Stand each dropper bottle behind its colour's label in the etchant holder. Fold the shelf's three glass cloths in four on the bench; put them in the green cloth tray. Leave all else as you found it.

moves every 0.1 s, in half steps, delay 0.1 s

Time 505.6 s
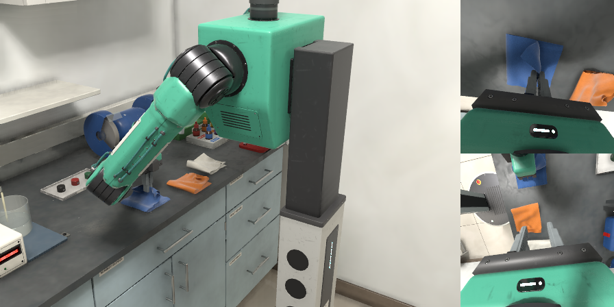C524 R450662669487597480415500553042e529568722 L428703630500600500556500583005e422648538

L507518506
L505512502
hold
hold
hold
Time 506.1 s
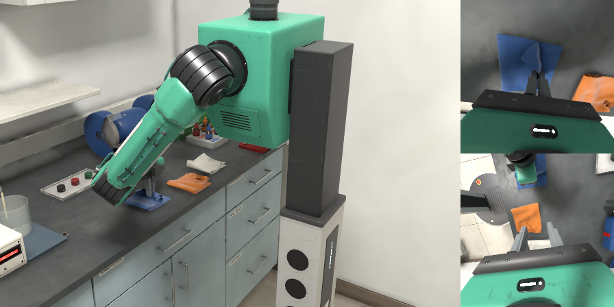C524 R450662669487597480415500553042e529568722 L430708632500600500556500583005e424649539

hold
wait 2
L503498503500500500510
L507498506500500500523
L507498508e499494513
L508498510500500500513
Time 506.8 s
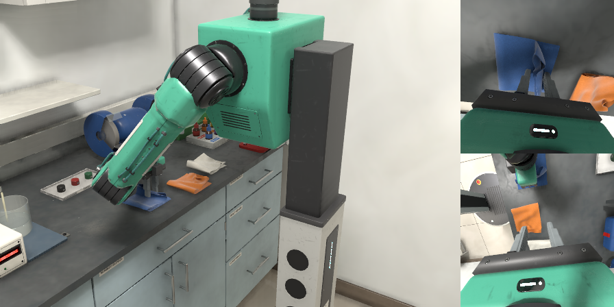C524 R450662669487597480415500553042e529568722 L431708633500600500556500583028e424649540

L508498510
L510498509500500500513
L510498509
L508498510
hold
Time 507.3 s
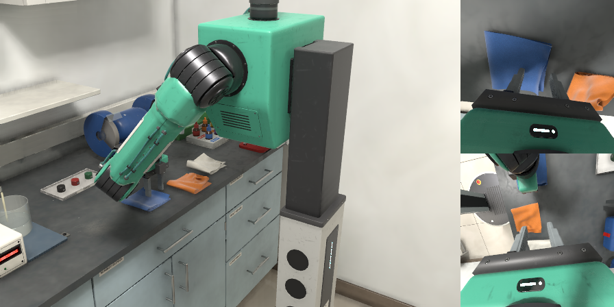C524 R450662669487597480415500553042e529568722 L433708636500600500556500583054e425648544

hold
hold
L501498497
L501494497
L502474495
L501452491500498500500
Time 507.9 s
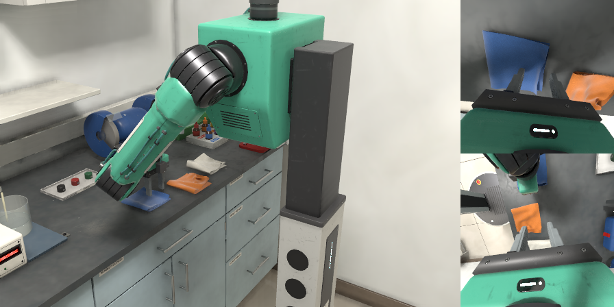C524 R450662669487597480415500553042e529568722 L433707637500600500556500583054e426648545

L501428487500496500500
L503414480500496500500
L499418464500496500500e472484479
L492432447
L483446429
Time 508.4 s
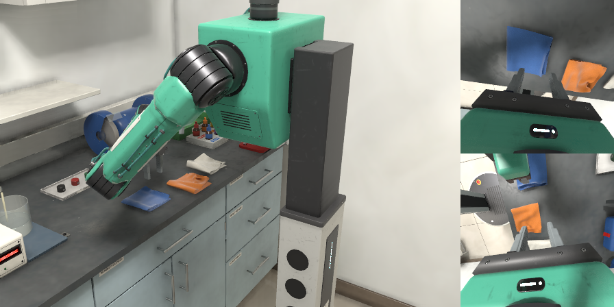C524 R450662669487597480415500553042e529568722 L433687631499600500553500585054e420645541

L479458416
L476462408e460476421
L476464406e452460418
L476464408e452448416
L478464407e455444414
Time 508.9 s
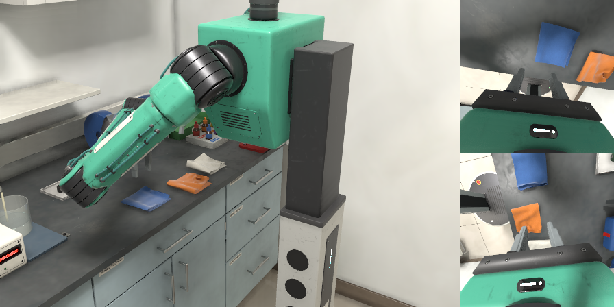C524 R450662669487597480415500553042e529568722 L427675608499600500553500585054e411640521

L476464408e469454411
L478464407
L478462407
L476464408499500498500
L476466408
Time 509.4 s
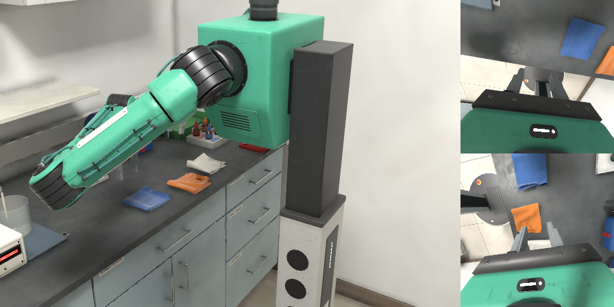C524 R450662669487597480415500553042e529568722 L421665583499600500553500585054e404627496

L476464408
L477462410
L479464414
L483472431
L490480452
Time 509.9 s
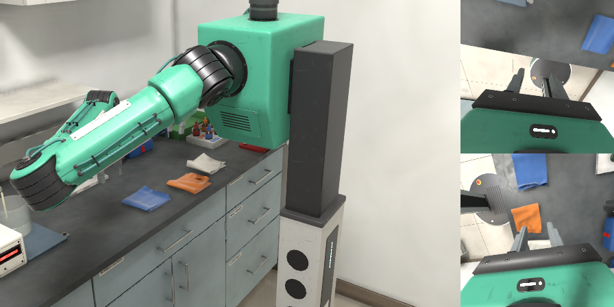C524 R450662669487597480415500553042e529568722 L414655558500600500553500585054e408612469

L496490478
hold
hold
hold
hold
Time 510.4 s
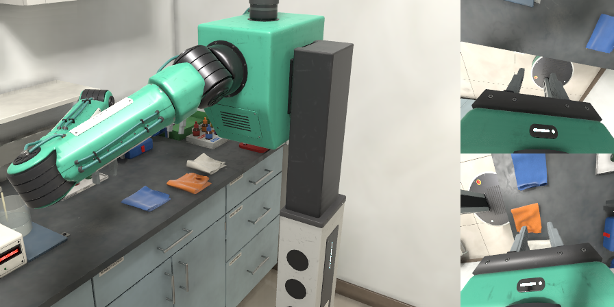C524 R450662669487597480415500553042e529568722 L413654554500600500553500585054e410607462

hold
B499498502
B497492509
L504498499 B494484518
R505498502 B491475527
B488467536
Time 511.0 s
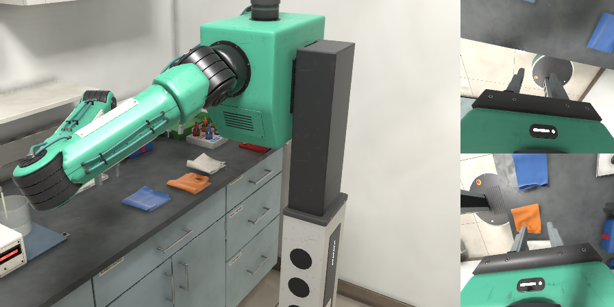C524 R449662668488597480414500551042e527568724 L416654552500600500551500586054e416607461

B486460544
B484454551
B483448557
B481443562
B480439566
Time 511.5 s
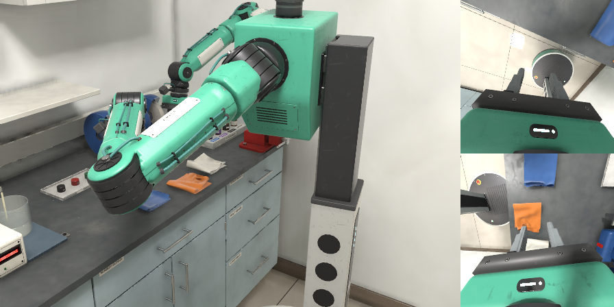C524 R450662668492597478406500535042e517568737 L439654548500600500535500594054e454607458

B480437568
B480436569
B479436570
B479437569
B480440565
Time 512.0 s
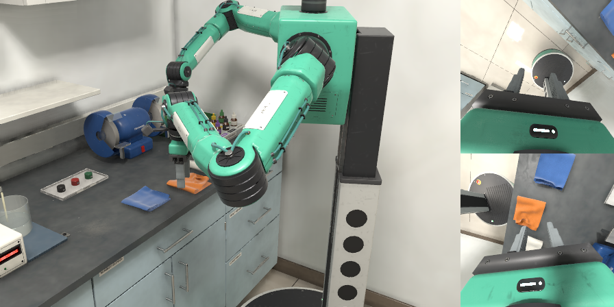C524 R452662669498597476400500509042e498568753 L472654550500600500509500600054e510607467

B482443561
B483448557
B484454551
B486461543
B489468535
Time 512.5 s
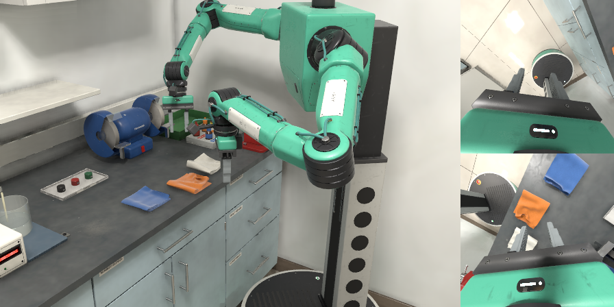C524 R453662670503597476401500486042e479568762 L499654559500600500486500599054e556607486

B492476526
B494485517
B497493508
hold
hold
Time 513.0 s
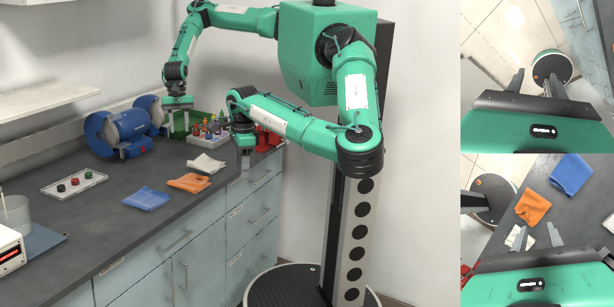C524 R453662670505597476403500477042e471568764 L509654564500600500477500597054e572607496

hold
hold
hold
R513510510503506501500
R522524517504514500500
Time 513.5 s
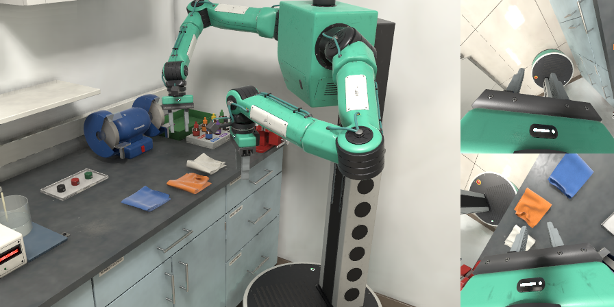C524 R453662670505597477403500477042e471568764 L509654563500600500477500597054e572607496

R531536524506522500500
R540544531509528501500
R544548534509530501500
R542548535509530501500
R542548535509528501500
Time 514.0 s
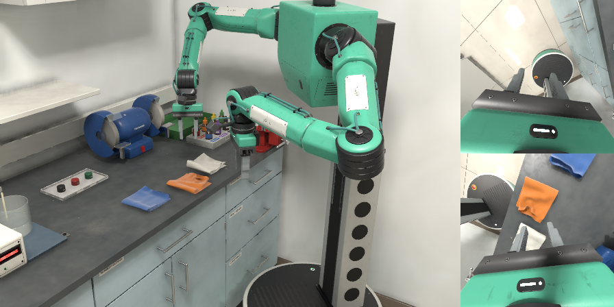C524 R461672677500598483400500499042e472573767 L509654563500600500477500597054e572607496

R541548533509528501503
R544548534511530500500
R544546534511530500500
R543546532509528501500
R544548534509528501500
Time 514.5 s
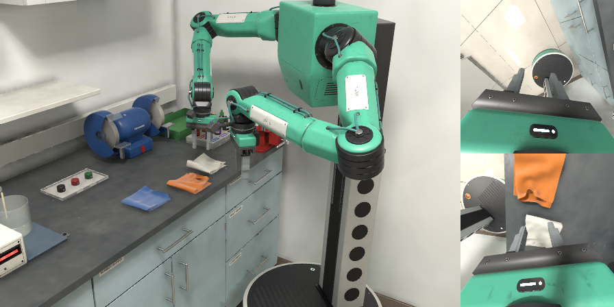C524 R473686686497600492404499527045e475582769 L509654563500600500477500597054e572607496

R544548534509528501500
R541544533509528501500
R532536526506522500500
R522524517504516500500
R512510508
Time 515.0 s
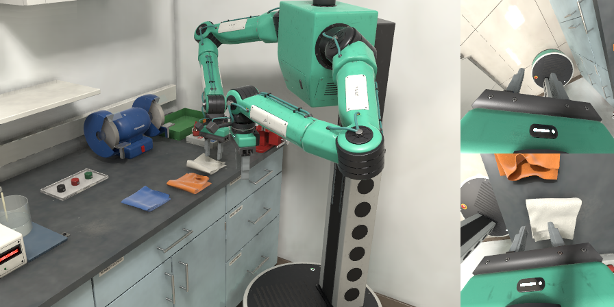C524 R484699695495600501414495550045e478593771 L509654563500600500477500597054e572607496

R505502502
hold
hold
R500508500
R500518500
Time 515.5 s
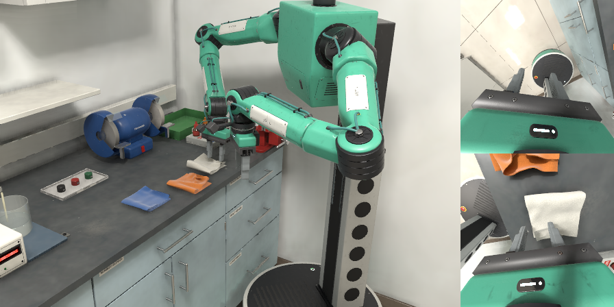C524 R485701696495600502415495553045e479594771 L509654563500600500477500597054e572607496

R500526500
R498530501
R498528501
R500522500
R500516500500500500500e493506488
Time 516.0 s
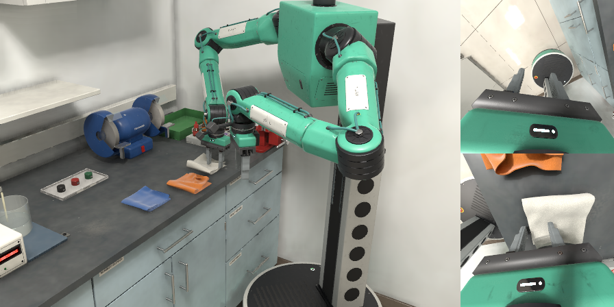C524 R484708696495600503415495553045e478598769 L509654563500600500477500597054e572607496

R503514501
R503510501
R503508501e507514502
hold
hold
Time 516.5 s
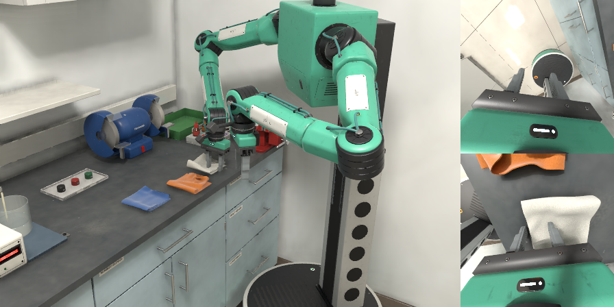C524 R484711696495600503415494553045e478600768 L509654563500600500477500597054e572607496

hold
hold
R499502503500500500496
R498502505500500500490
R498502505
R498504505501500502494
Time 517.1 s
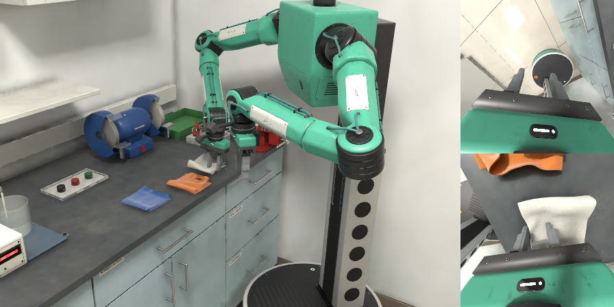C524 R483711696495600503415494553035e479601768 L509654563500600500477500597054e572607496

R496504506
R498502505501500502494
R496504506503500501500
R496504506503500501494
R496504506501500504500
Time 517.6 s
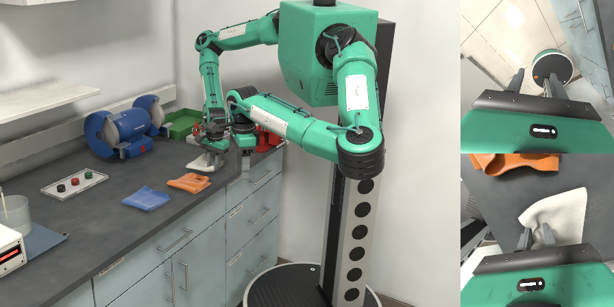C524 R482711697493600505416491553019e479601768 L509654563500600500477500597054e572607496

R496504506502500506494
R496504506504500505500
R497504503504500505500
hold
hold
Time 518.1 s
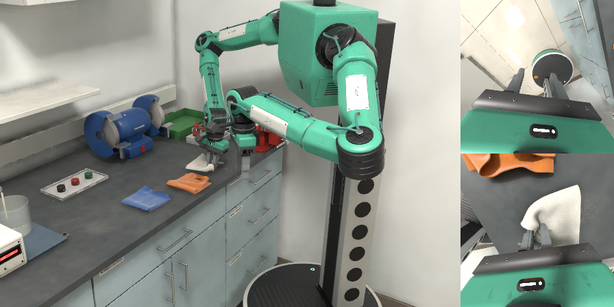C524 R481711698488599507416486553014e479601768 L509654563500600500477500597054e572607496

R504504500500500500493
R510502498500500500493
hold
hold
hold
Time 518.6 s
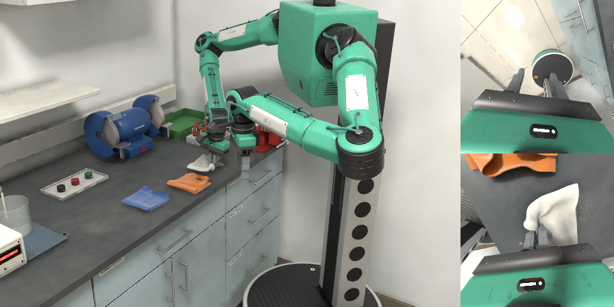C524 R482711698488599507416486553006e479602768 L509654563500600500477500597054e572607496

R503504501500500500490
hold
hold
R501496504499500496500
R498486505496500495500
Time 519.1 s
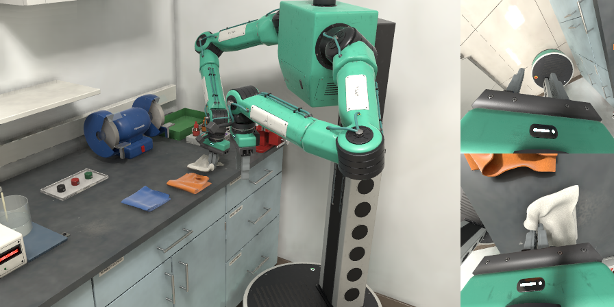C524 R482711698488599507416486553004e479602767 L509654563500600500477500597054e572607496

R492474507495500493500
R488466509494500491500
R487464510494500490500
R488464509494500490500
R488462509494500491500
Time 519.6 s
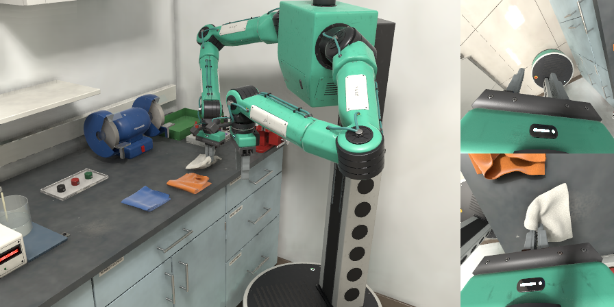C524 R479703700496600502416495553004e480595773 L509654563500600500477500597054e572607496

R488458509496500495500e507466517
R487456510
R487454510499500498500
R487454511
R487454511
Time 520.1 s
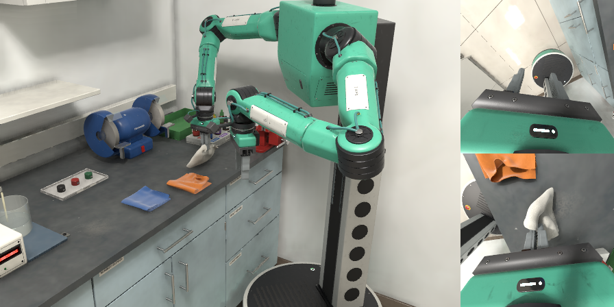C524 R475691702500600500415500553004e483586779 L509654563500600500477500597054e572607496

R487452510
R488454509
R490464508
R493476505
R499488503
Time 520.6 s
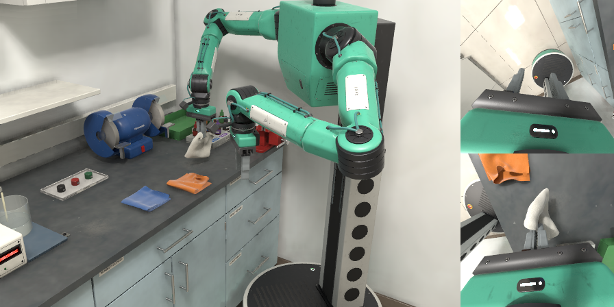C524 R471680705500600500416500554004e488580784 L509654564500600500477500597054e572607496

hold
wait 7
R503498503 B501501501
R505498507 B502502501
R506498509 B503503501
R507498512e507494506 B504504501
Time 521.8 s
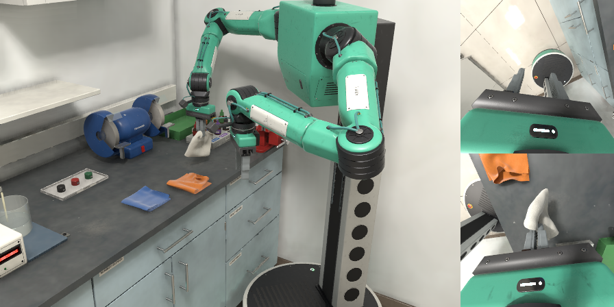C524 R471679705500600500415500553004e488579784 L509654563500600500477500597054e572607496

R510498515e510494509 B505506501
R511498517e513496510 B506507501
R514498520 B507508502
R516498524500502500500 B508509502
R517498526 B508509502
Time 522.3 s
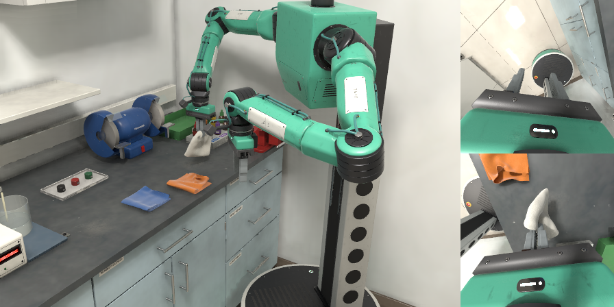C524 R471679705500600500415500553004e489578783 L507654559500600500476500597054e570607492

R517498528 B509510503
R518498529 B510511503
R518500529500502500500 B510511502
R519500531 B510511503
R521498532 B511512503
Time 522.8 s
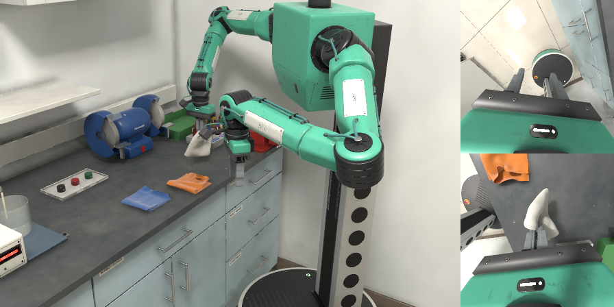C524 R471679705500600499415500553004e493578782 L505654551500600500476500597054e568607485

R521498532 B511512503
R519498531502502499500 B511512503
R519498531 B511512503
R519498531 B510512503
R518500529 B510511503
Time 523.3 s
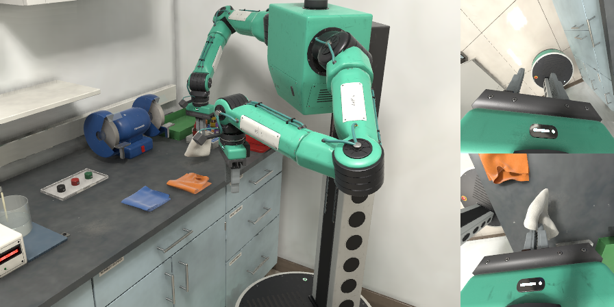C524 R471679705500600500415500553004e498577780 L501654542500600500474500597054e566607477

R517498528500502500500 B509510502
R517498526 B509509502
R517498526 B508509502
R513500523 B507508502
R512498519 B506507502
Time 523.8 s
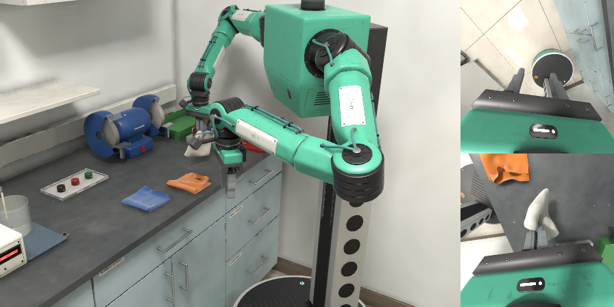C524 R471679705500600500415500553004e504576777 L499654535500600500473500596054e564607470

R510498515 B506506501
R509498512 B505505501
R506500510 B503504501
R506500509 B502503501
R506498504498502501500
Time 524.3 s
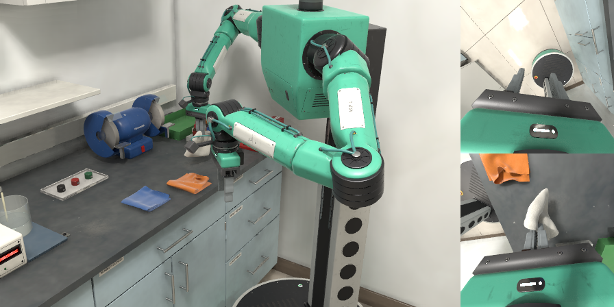C524 R471679704500600500415500553004e507575775 L497654531500600500473500596054e563607466

hold
R501498502500500500500
R500500500
hold
R502498499
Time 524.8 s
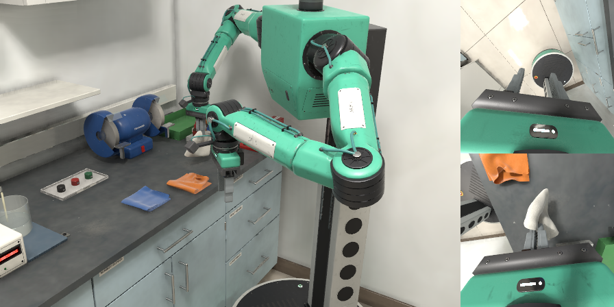C524 R471679704500600500415500553004e507575775 L498654530500600500473500596054e563607466

hold
hold
hold
hold
R501486513
R498472527
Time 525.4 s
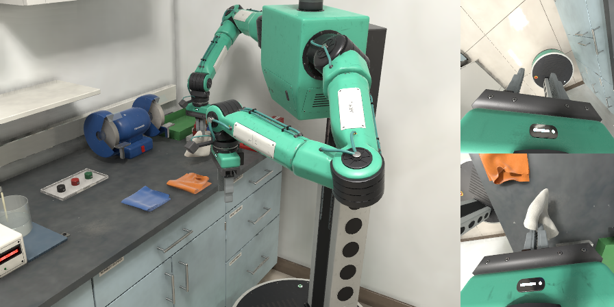C524 R471679704500600500415500553004e507575775 L497654530500600500473500596054e563607466

R497458542
R495450552
R494448556e570486513
R494448556
R492452557
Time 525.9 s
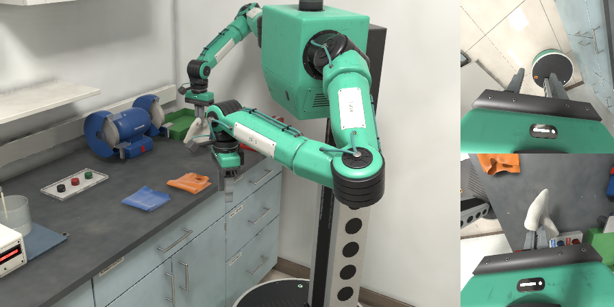C524 R469668716500600499415500553004e525573779 L498654530500600500473500596054e563607466

R491458559
R493464563503500501500
R491470568
R489480575501500502500e542502498
R488488582501500504500e540502497
